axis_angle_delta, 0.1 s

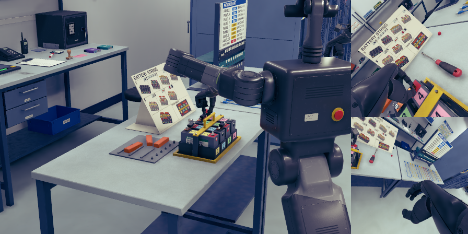R 369 -370 353, 1 0 -100, 99 17 1, 32, tips 15 24 124, 24 71 126, 6 70 125, -10 40 66, -22 39 60. L 555 146 118, 6 3 -100, -92 -39 -7, 3, tips 15 -33 124, 16 -57 126, 6 -45 63, -10 -43 56, -22 -42 51. Base. Camera -1399 940 792, 90 -30 -31, -31 -95 0

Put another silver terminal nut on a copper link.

right position: 0.0 0.0 0.0; rotation: 0.81 0.57 0.15 0.1; gripper: 3.2; thumb: 0.0 0.0 0.1; index: 0.0 0.0 0.0; middle: 0.0 0.0 0.0; ring: -0.1 0.0 0.0; little: 0.0 0.0 -0.1
left position: 0.0 0.0 -0.1; rotation: 0.00 0.34 0.94 0.2; gripper: 1.3; thumb: 0.0 0.5 0.0; index: -0.1 -0.8 -0.1; middle: 0.0 0.0 0.5; ring: 0.0 0.2 0.4; little: 0.0 0.2 0.3
base: 0.0 0.0 0.0
